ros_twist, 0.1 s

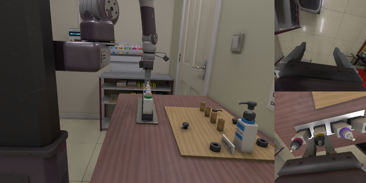R 318 -380 132, 0 0 -100, -100 8 0, 30. L 442 245 273, 0 0 -100, 0 100 0, 94. Base. Camera -554 -312 310, 97 -2 -25, -1 -100 4

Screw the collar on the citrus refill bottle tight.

right_twist: {linear: {x: 0.000, y: 0.000, z: 0.000}, angular: {x: -0.01, y: 0.00, z: -2.24}}
right_gripper: {position: 0.000}
left_twist: {linear: {x: 0.000, y: 0.000, z: 0.000}, angular: {x: 0.00, y: 0.00, z: 0.00}}
left_gripper: {position: 0.094}
cmd_vel: {linear: {x: 0.000, y: 0.000}, angular: {z: 0.00}}
